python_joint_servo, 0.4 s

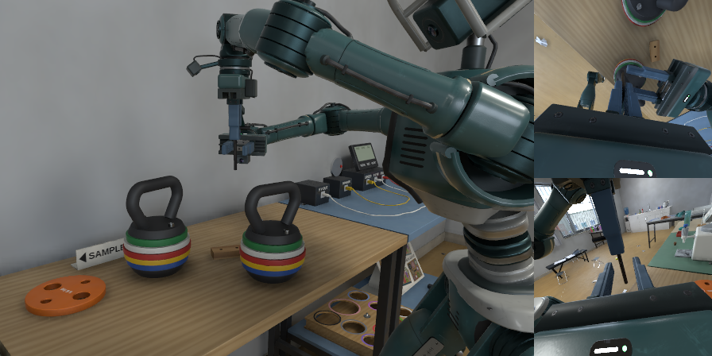R joints 86 56 -96 99 4 48 -102, 469 -83 302, 0 100 -1, 100 0 0, 34. L joints 113 -2 -90 63 -68 99 -114, 467 -68 338, -1 -1 -100, 0 -100 1, 6. Torso joints 376. Base. Camera 304 751 412, 11 -97 -20, -99 -12 3
right.servo_j([1.498, 0.983, -1.684, 1.720, 0.067, 0.835, -1.781])
right.gripper.move(0.034)
left.servo_j([1.970, -0.036, -1.578, 1.097, -1.187, 1.723, -1.982])
left.gripper.move(0.006)
torso.move(0.376)
base.move(0.000, 0.000, 0.000)

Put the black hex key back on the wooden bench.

left.servo_j([1.970, -0.054, -1.578, 1.081, -1.190, 1.720, -1.979])
left.gripper.move(0.000)
